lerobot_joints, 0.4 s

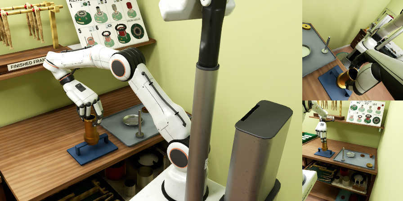R joints -2 41 68 -60 140 118, 592 -25 173, -1 -2 -100, -98 -17 2, 44, tips 24 35 176, 35 100 178, 9 101 178, -14 61 80, -31 60 72. Torso joints 472. Base. Camera -371 759 923, 54 -69 -47, -78 -62 2
{"j1.pos": -2.0, "j2.pos": 40.6, "j3.pos": 67.8, "j4.pos": -60.1, "j5.pos": 140.2, "j6.pos": 118.2, "grip.pos": 32, "thumb_x.pos": 23.6, "thumb_y.pos": 34.8, "thumb_z.pos": 176.3, "index_x.pos": 34.5, "index_y.pos": 99.7, "index_z.pos": 178.3, "middle_x.pos": 8.8, "middle_y.pos": 101.0, "middle_z.pos": 177.7, "ring_x.pos": -14.0, "ring_y.pos": 61.0, "ring_z.pos": 79.6, "little_x.pos": -31.2, "little_y.pos": 59.5, "little_z.pos": 72.5, "t1.pos": 471.5, "forward.pos": 0.0, "left.pos": 0.0, "turn_left.pos": 0.0}

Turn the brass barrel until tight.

{"j1.pos": 6.2, "j2.pos": 41.1, "j3.pos": 67.0, "j4.pos": -36.9, "j5.pos": 136.3, "j6.pos": 151.0, "grip.pos": 22, "thumb_x.pos": 22.1, "thumb_y.pos": 45.6, "thumb_z.pos": 174.3, "index_x.pos": 33.0, "index_y.pos": 93.4, "index_z.pos": 176.8, "middle_x.pos": 8.8, "middle_y.pos": 94.8, "middle_z.pos": 176.1, "ring_x.pos": -14.1, "ring_y.pos": 61.4, "ring_z.pos": 79.3, "little_x.pos": -30.7, "little_y.pos": 59.5, "little_z.pos": 72.5, "t1.pos": 471.4, "forward.pos": 0.0, "left.pos": 0.2, "turn_left.pos": 0.0}
